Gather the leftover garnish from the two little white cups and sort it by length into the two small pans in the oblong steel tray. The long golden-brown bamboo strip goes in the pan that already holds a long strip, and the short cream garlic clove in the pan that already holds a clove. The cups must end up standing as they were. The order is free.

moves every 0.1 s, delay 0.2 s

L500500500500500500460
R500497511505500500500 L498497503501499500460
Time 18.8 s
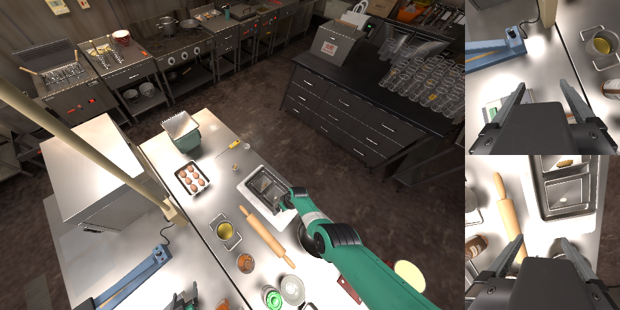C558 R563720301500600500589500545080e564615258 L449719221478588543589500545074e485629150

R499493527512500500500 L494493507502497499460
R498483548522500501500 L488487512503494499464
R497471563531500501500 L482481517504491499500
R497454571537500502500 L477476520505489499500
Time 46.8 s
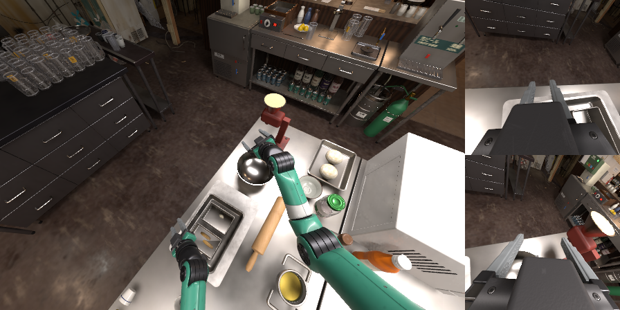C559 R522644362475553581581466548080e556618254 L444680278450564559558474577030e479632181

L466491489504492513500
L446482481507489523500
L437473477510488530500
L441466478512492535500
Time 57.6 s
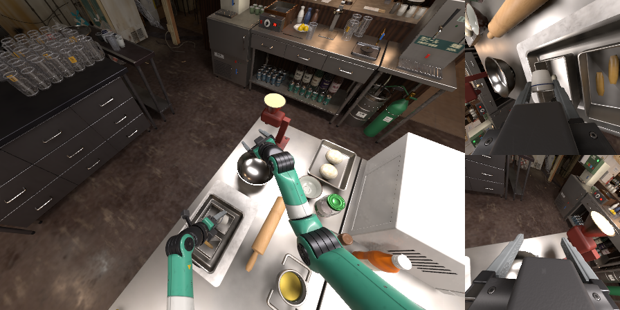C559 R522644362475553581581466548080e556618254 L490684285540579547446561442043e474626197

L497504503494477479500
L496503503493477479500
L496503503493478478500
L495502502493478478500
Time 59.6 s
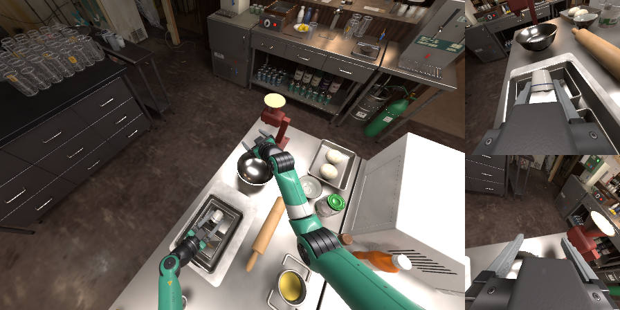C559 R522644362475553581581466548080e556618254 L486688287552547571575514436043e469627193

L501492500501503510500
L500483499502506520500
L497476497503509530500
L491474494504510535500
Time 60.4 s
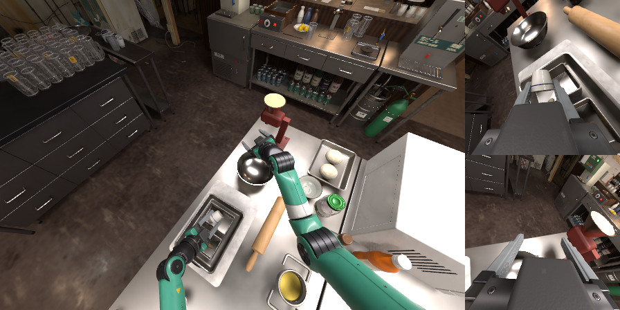C559 R522644362475553581581466548080e555618254 L483680284539562568555543429043e474631185

L450495461502516538500
L442498455501517537500
L435501450501518537500
L430503446500518537500
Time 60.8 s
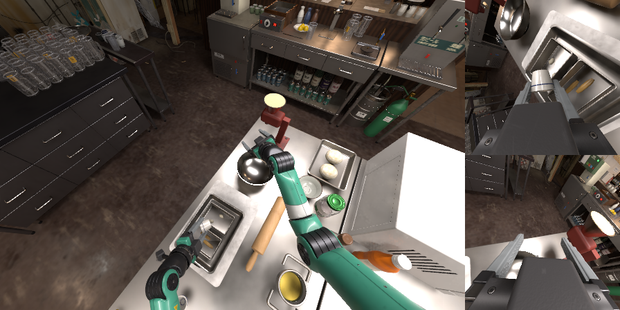C559 R522644362475553581581466548080e556618254 L471677275522572565522561424043e475632178

L427505443500517538500
L425507441500517538500
L425509441500515539500
L425510442499514539500
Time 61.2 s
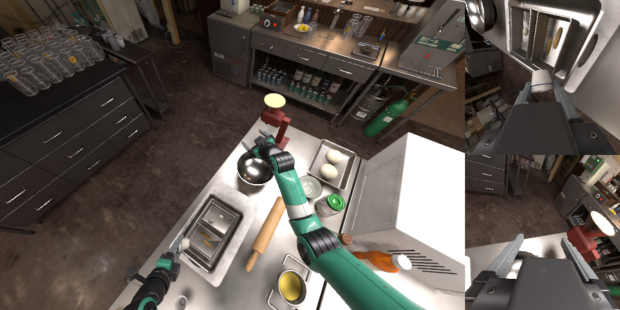C559 R522644362475553581581466548080e556618254 L450677259505577563483563424043e477633169

L429512445498512540500
L433513449497510541500
L439516454495508541500
L445519459494505541500
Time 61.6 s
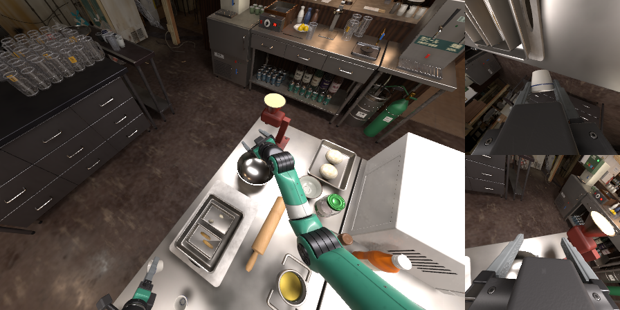C559 R522644362475553581581466548080e556618254 L427680241483575564449549430043e483633163

L451524464493503541500
L458530469492501538500
L470536476494500529500
L482539484495499518500
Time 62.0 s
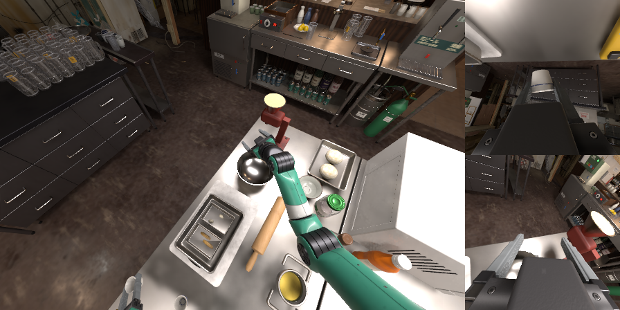C559 R522644362475553581581466548080e556618254 L411686229457565563429519432043e488633161

L491536491
L497530495
L499519497
hold
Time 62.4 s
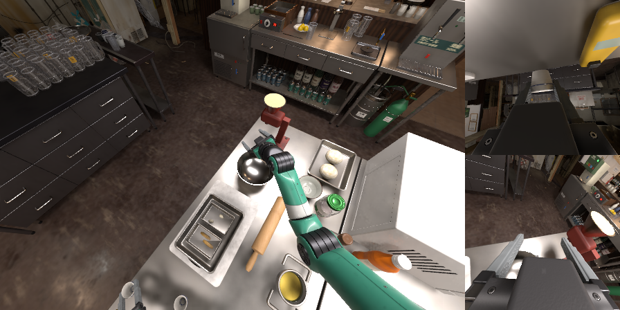C559 R522644362475553581581466548080e555618254 L405696225444558560427501431043e487633161

hold
hold
hold
hold
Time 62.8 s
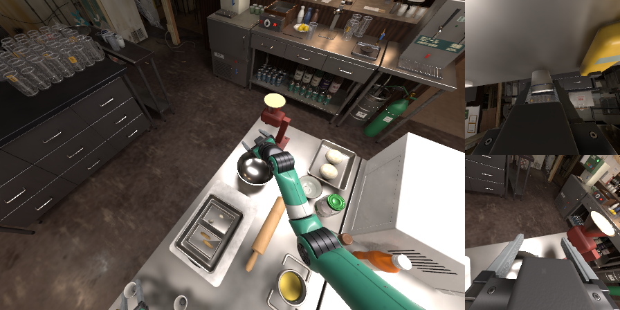C559 R522644362475553581581466548080e555619254 L405700224444558559428500431043e486633162

L500502500500500500521
hold
hold
hold
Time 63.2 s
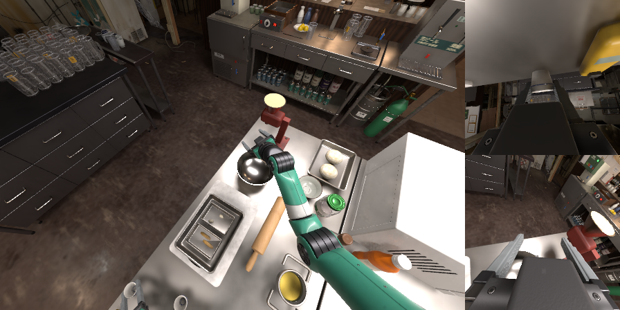C559 R522644362475553581581466548080e556618254 L405700224444558559428500431043e486633162

hold
hold
L503495496
L508486491
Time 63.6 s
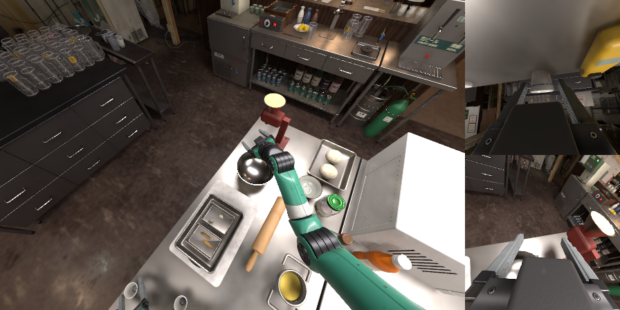C559 R522644362475553581581466548080e555618254 L405700224444558559428500431064e485633162

L514470484
L520453479
L521444479
L518446481
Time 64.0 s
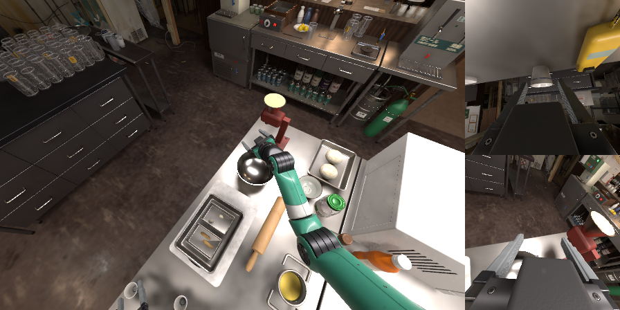C559 R522644362475553581581466548080e556618254 L406697222444558559427500431064e489633161

L513458486
L507474492
hold
hold
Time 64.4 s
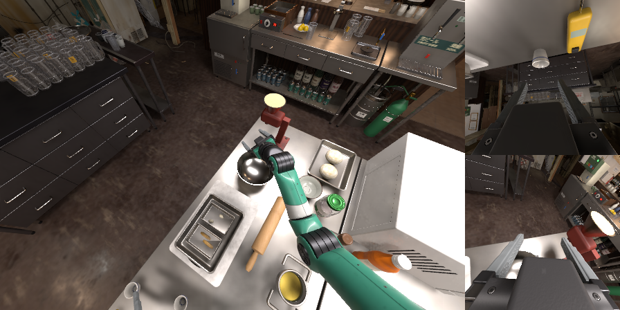C559 R522644362475553581581466548080e555618254 L412680216444558559428500431064e501630157

hold
hold
hold
hold
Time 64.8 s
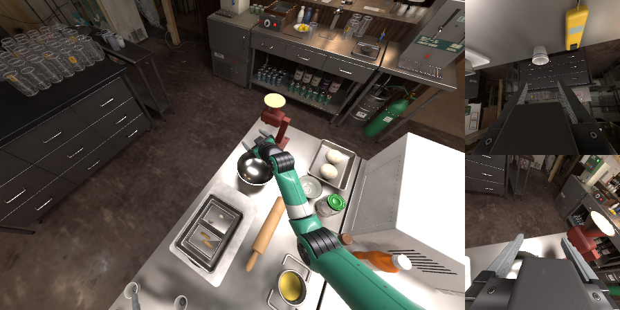C559 R522644362475553581581466548080e556618254 L413678215444558559428500431064e503629156

hold
hold
hold
hold
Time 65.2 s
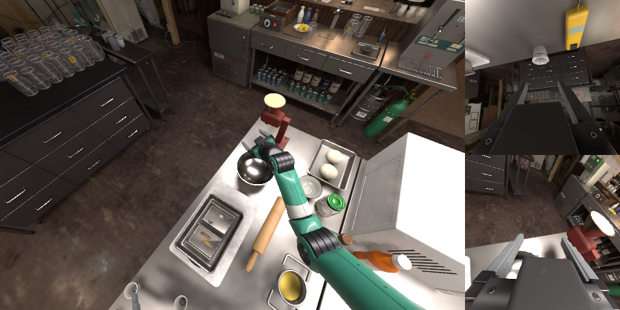C559 R522644362475553581581466548080e556618254 L413678215444558559428500431064e503629156

hold
hold
hold
hold
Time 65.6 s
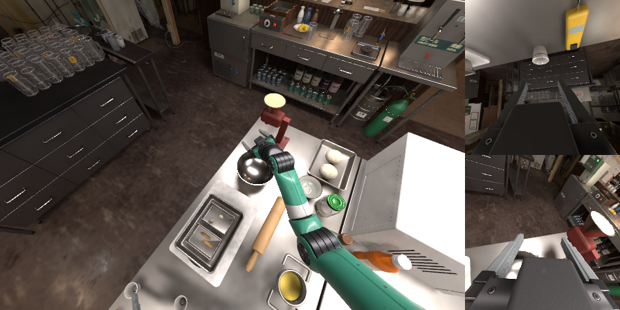C559 R522644362475553581581466548080e556618254 L413678216444558559428500431064e503629156

hold
hold
hold
hold
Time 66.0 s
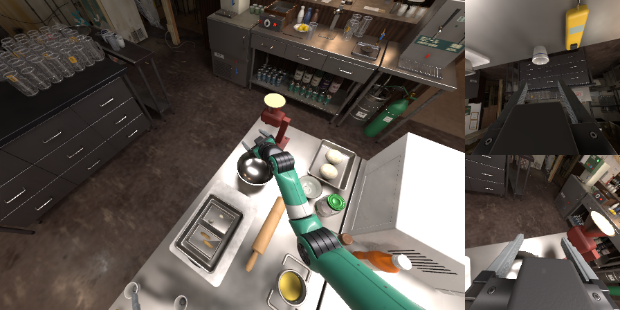C559 R522644362475553581581466548080e556618254 L413678216444558559428500431064e503629156

done
